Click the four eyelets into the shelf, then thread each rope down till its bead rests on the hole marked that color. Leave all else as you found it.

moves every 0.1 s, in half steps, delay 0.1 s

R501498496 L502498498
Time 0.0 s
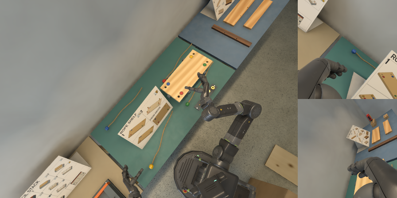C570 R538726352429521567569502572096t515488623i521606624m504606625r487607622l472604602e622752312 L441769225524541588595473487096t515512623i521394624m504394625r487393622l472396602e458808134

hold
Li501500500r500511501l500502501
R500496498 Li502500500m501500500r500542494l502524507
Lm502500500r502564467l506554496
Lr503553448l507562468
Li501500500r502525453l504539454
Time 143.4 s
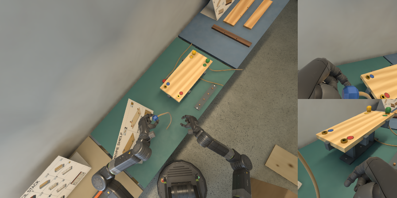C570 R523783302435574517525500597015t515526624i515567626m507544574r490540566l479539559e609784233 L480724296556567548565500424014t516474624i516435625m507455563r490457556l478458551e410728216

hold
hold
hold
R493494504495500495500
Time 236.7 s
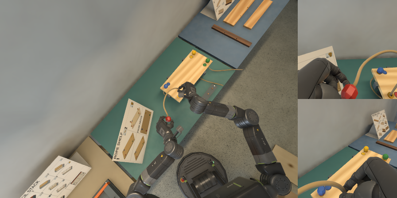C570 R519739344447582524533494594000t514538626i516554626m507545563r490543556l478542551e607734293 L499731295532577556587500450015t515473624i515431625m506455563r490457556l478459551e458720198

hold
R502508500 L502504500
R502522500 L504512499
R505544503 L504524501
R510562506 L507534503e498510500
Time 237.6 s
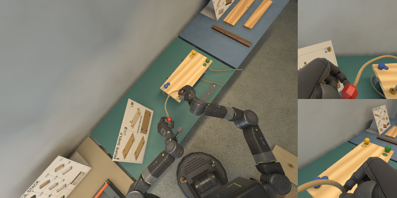C570 R521760346447582524533494594000t514538626i516554626m507545563r490543556l478542551e612749294 L501743296532577556587500450015t515473624i515431625m506455563r490457556l478459551e457726199

R504582501e513538495 L507546503
R504554499 L504530501
R502524498 L502514500
hold
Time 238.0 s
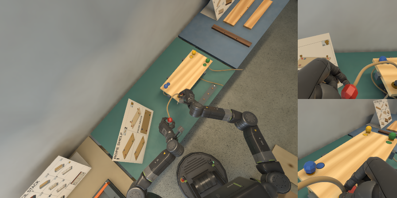C570 R521775347447582524533494594000t514538626i516554626m507545563r490543556l478542551e614754293 L502752297532577556587500450015t515473624i515431625m506455563r490457556l478459551e457729199

R502498500
hold
hold
hold
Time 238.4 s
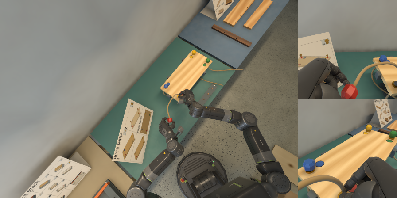C570 R521776347447582524533494594000t514538626i516554626m507545563r490543556l478542551e614755293 L502752297532577556587500450015t515473624i515431625m506455563r490457556l478459551e457729199

hold
hold
hold
hold
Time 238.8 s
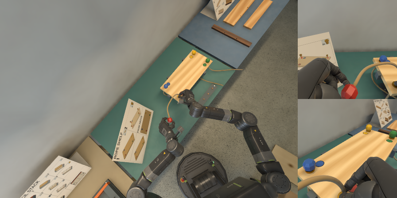C570 R521776347447582524533494594000t514538626i516554626m507545563r490543556l478542551e614755293 L502752297532577556587500450015t515473624i515431625m506455563r490457556l478459551e457729199

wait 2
Lt501475492i504526492
hold
Rt503527489i504476489m500500501r500499501l500500501
R502496498t502510495i502493496m500499505r500500503l501498504
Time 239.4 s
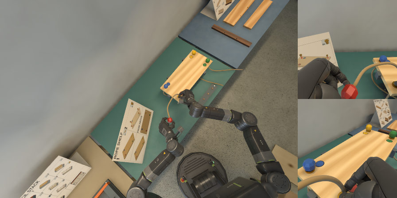C570 R521776347447582524533494594000t514538626i516554626m507545563r490543556l478542551e614755293 L502752297532577556587500450015t514473624i515431625m506455563r490457556l478459551e457729199

Rt501492498i499510499m500499507r500498508l501498506
Rt500486499i498515499m500497509r500498508l501498507
R517496492503502503500t500484499i497516499m500499507r500498506
R540494485504502511500t500490500i499510500m500500505r500499503l500499503
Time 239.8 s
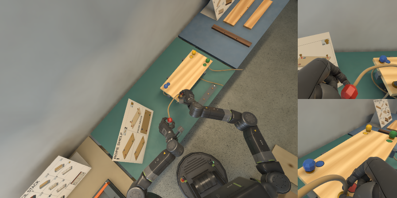C570 R521776347447582524533494594004t515533624i516561625m507544569r490541563l479540557e614754293 L502752297532577556587500450015t514473624i515431625m506455563r490457556l478459551e457729199

R551496479508504519500t500497500i499503500m500501502
R546498478510506528500i500499500r500500501
R534500476513508532500
R526502478513508534500t500501500e549534489
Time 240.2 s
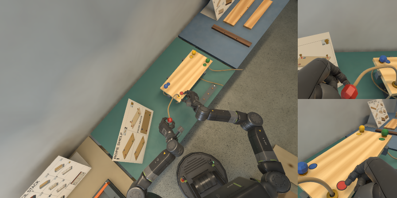C570 R529775344439573529536493593019t515523624i515571625m507543574r490540566l478539559e625759293 L502752297532577556587500450015t514473624i515431625m506455563r490457556l478459551e457729199

R520504479513508534500 Lt503475492i504526491
R519504482513508532500
R517512482513506532500 L502496498
R515526484513506534500
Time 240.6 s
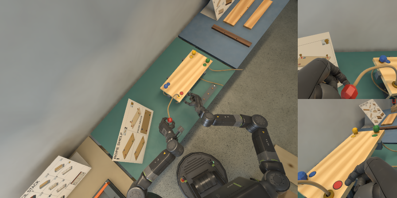C570 R533775340426554539543494590017t515524624i515570625m507543574r490540566l478539560e634767290 L502752297532577556587500450015t514473624i514431625m506455563r490457556l478459551e457730199

R512550487513506534500
R507574492513508534500e507592447
R501594496513508534500e492616424
R498602498513508534500e477624405
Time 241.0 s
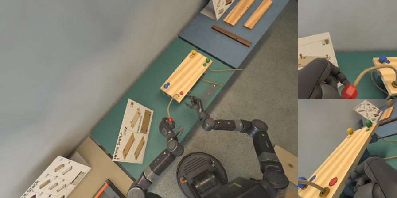C570 R535783338418532547548496587017t515524624i515570625m507543574r490540566l478539560e638780283 L502752297532577556587500450015t514473624i514431625m506455563r490457556l478459551e457730199

R489588504512508528500e463600412
R476560513508506519500e448564438
R471530517e447534464
R474514514e459516482
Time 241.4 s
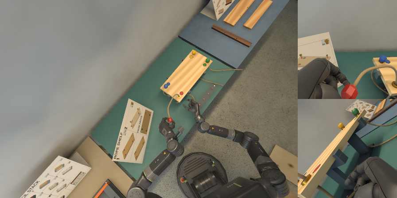C570 R532800340416512552553500585017t515524624i515570625m507543574r490540566l478539560e632800267 L502752297532577556587500450015t514473624i514431625m506455563r490457556l478459551e457729199

R485504507e476508491
hold
R502496500
hold
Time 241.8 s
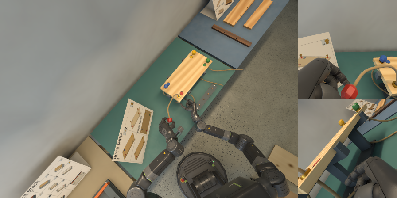C570 R528802342416511553553500585017t515524624i515570625m507543574r490540566l478539560e626802265 L502752297532577556587500450015t514473624i514431625m506455563r490457556l478459551e457730199

hold
R484500510t500503500i500498500e474502495
R467502519t500505500i500496500e453504490 Lt503476492i504525491
R465502518
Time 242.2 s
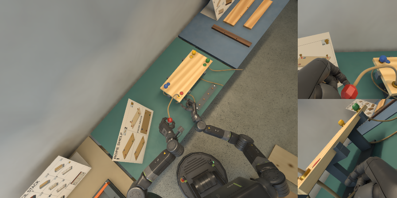C570 R528802343416511553553500585017t515525624i515570625m507543574r490540566l478539560e625802264 L502752297532577556587500450015t514473624i514431625m506455563r490457556l478459551e457729199

R478502511t500504500i500496500 Lt503477493i504524492
R491500504t500504500i500496500
R498498500i500496500
Rt500504500i500496500
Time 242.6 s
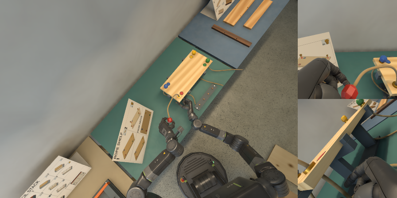C570 R522803346416511553553500585009t515530624i515565625m507543574r490540566l478539560e618802264 L502752297532577556587500450015t515474624i514431625m506455563r490457556l478459551e457729199

Rt500504500i501496500
Rt500504500i501495500
Rt500504500i501495500
Rt500504500i500496500
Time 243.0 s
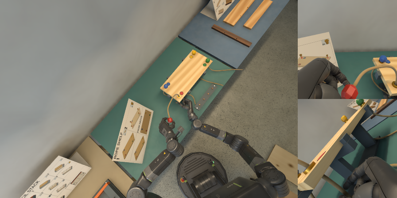C570 R522803346416511553553500585002t515535624i516560625m507543574r490540566l478539560e618802264 L502752297532577556587500450015t515474624i514431625m506455563r490457556l478459551e457729199

R503498497t500504500i500495500 L505498503
R512498491t500504500i500495500e507512486 L514498528t501477493i504523493
R524498487t500505500i501494500e513520475 L524498556
R529500483t500507500i501493499e515526466 L530498573498500502500
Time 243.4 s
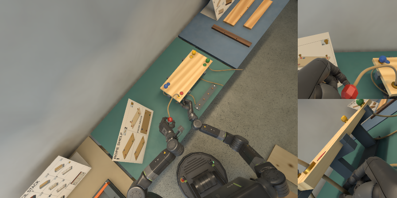C570 R523803345416511553553500585000t515537625i516557626m507543574r490540566l478539560e618803263 L502752299532577556587500450015t515474624i515431625m506455563r490457556l478459551e458729201

R533498483t500509499i501492498e519526463 L530498571
R556500476497498497500t501511497i502490497e539530455 L525498558498500502500
R584500470494498491500t501519493i503480493m500500497r500500498l501501498 L519498543497500503500
R603500474492496483500t503527488i505472488r500500497 L518506537495500503500
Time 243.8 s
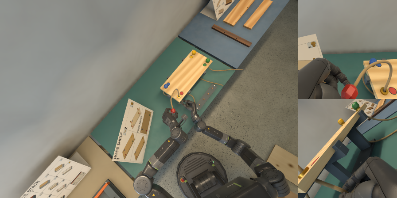C570 R530803342416512552553500585000t515538626i516557627m507543574r490540566l478539560e623808255 L508753314532578554586500450015t515473624i515431625m506455563r490457556l478459551e466729213

R605498484489494476500t503528488i506471488m500500497l501500497 L519518541495500503500
R603500492486494472500i505473488m500500497r500500497l501500497e617462528 L520532547493500506500
R604500496483492469500m500500497r500500497 L519540551493500506500
R602502499483492469500m500500497l500500498 L519544551493500506500
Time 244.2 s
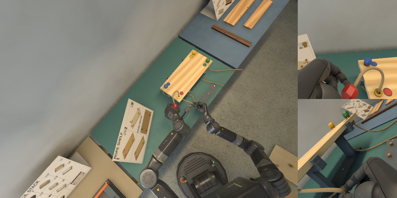C570 R551804338417529548550499587000t515538626i516553626m507543570r490540563l479539557e645806256 L511756322530581551586500450015t515473624i515431625m506455563r490457556l478459551e473729221

R600498499483492469500m500500497r500500497l500500498 L519544549493500504500
R579500497487494476500m500500497l500500498e580436520 L516534537495498503500e544508532
R559498498490496482500m500500497r500501497l500501498e559448516 L512524526497498503500
R530498498m500500497l500501498 L504510511
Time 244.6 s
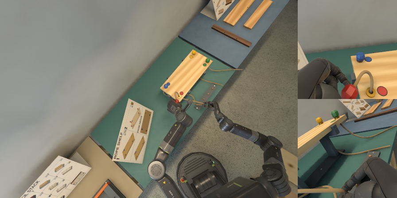C570 R570806338423550540545499589000t515538626i517553626m507544567r490540559l479539554e665793261 L515766332527585546586500450015t515473624i515431625m506455563r490457556l478459551e483732229

Rm500501498r500501498
Rm500501498r500501498l500501499
R500498498500500500500l500501499
Rm500501499r499501499
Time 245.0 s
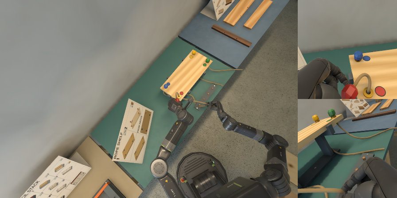C570 R574806337425554538544499590000t515538626i517553626m507544564r490541557l479541552e669790262 L515767334526585546587500450015t515473624i515431625m506455563r490457556l478459551e485732230

Rr499501499l500501499
hold
hold
R497496497r500501500 L497496497
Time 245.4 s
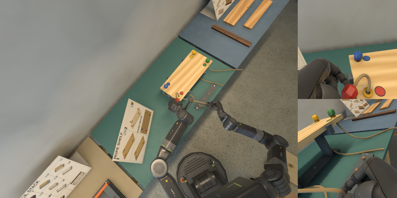C570 R574806337425554538544499590000t515538626i517553626m507545563r490542556l478542551e669790262 L516767334526585546587500450015t515473624i515431625m506455563r490457556l478459551e485732231

hold
L497498497t503478493
hold
hold
